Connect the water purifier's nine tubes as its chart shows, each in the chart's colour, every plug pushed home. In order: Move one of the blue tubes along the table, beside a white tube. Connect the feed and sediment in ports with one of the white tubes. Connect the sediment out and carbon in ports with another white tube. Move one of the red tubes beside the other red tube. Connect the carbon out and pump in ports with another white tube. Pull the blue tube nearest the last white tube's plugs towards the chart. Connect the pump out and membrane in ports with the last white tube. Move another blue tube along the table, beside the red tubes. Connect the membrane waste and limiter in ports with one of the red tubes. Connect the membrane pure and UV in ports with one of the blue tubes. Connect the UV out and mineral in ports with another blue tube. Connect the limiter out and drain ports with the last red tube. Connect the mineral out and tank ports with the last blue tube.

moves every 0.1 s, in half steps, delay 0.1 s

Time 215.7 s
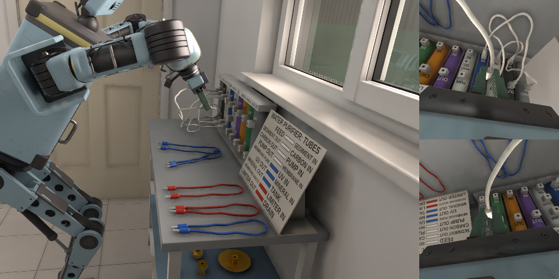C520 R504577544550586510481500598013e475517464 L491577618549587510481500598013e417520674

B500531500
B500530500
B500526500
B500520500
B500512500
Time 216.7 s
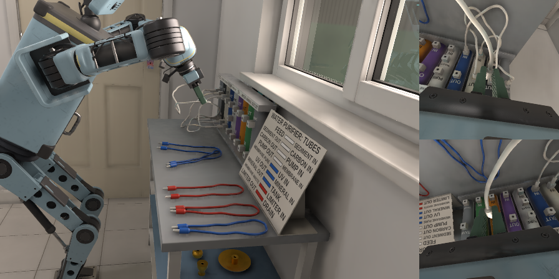C520 R500577563550586510481500598013e471517483 L487577637549587509481500598013e413520693

hold
hold
hold
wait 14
R500508510 L501500504
R500520524500502500500 L500500510
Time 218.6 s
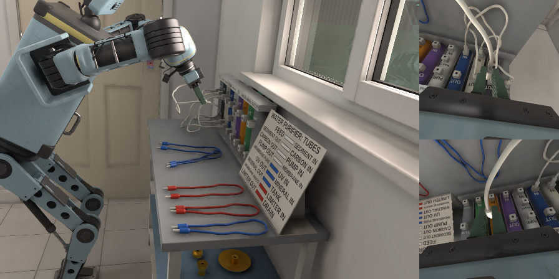C520 R500577564550586510481500598013e471517483 L487577637549587509481500598013e413520693

R502540544500504500500 L499502518
R505556562500504498500 L500504524
R504570579500504498500 L499504531
R506578586502506500500 L501504536
R513578585 L501504538
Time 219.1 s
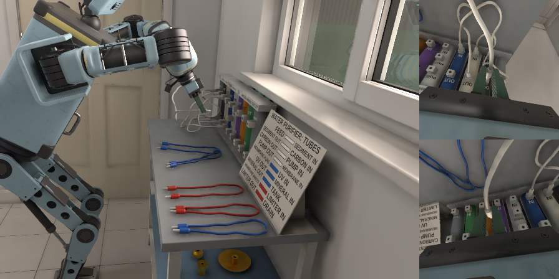C520 R501591579550586507485500599013e475523499 L487578644549587509481500598013e410521695

R524576577502500498500 L501504538
R538574564502494498500 L499504537
R550570552502492500500 L498504535
R554560539502490500500 L500504533
R550548530502490500500 L501504526
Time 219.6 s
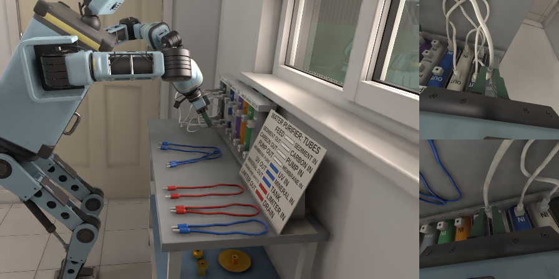C520 R511612597550586509484500599013e476539519 L487579654549587509481500598013e403525700

R538534519502492500500 L500502520
R524520510502494500500 L500500512
R511510504
R504502501
hold
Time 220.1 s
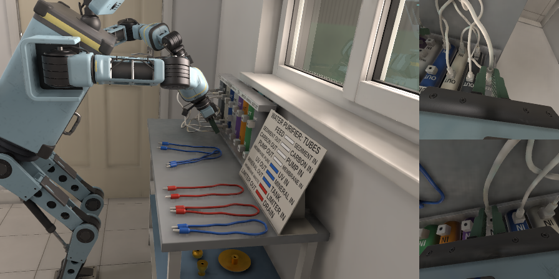C520 R518619601549586512478498598013e476546524 L487579657549587509481500598013e401526701

hold
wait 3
Le500492498
hold
L500500498
hold
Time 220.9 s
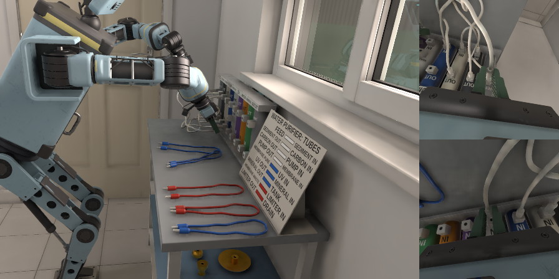C520 R518618601549586512478498598013e476546524 L487579657549587509481500598013e401525701

hold
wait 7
R508500501
R515500503500502498500
R517500503
R517500503
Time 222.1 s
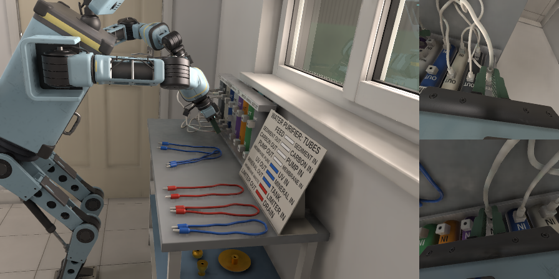C520 R520618601550586512479498598013e475546524 L487579657549587509481500598013e401525701

R523498504
R525498506
R530498507
R532498506
R530498507
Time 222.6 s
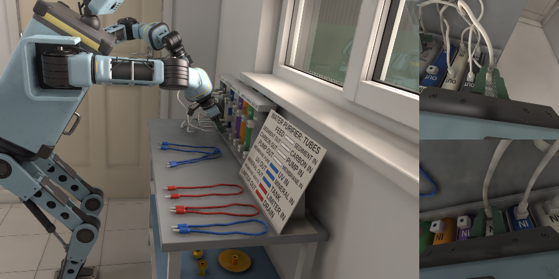C520 R524618602549587511479499598013e475548527 L487579657549587509481500598013e401525701

R521498504
R511498502
R502500500
R500500500 L502500502
hold
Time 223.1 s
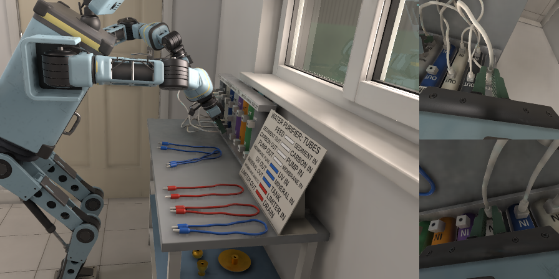C520 R525618602549586511480499598013e475548527 L487579657549587509481500598013e401525701

hold
hold
hold
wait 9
R500498500500498500515
hold
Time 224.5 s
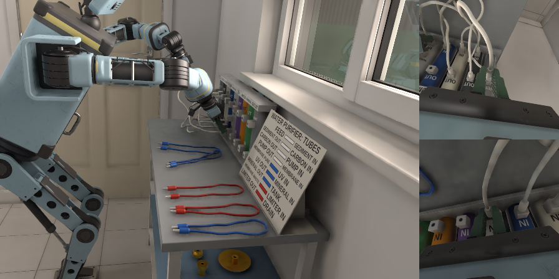C520 R525618602550586512479499598015e475548527 L487579657549587509481500598013e401525701

R500500500500500500500
hold
R498500500 L501500496
R494492499 L504500487
R487482494500502500500 L507500472500498500500
R475468486500506500500e503464485 L513502449500496502500
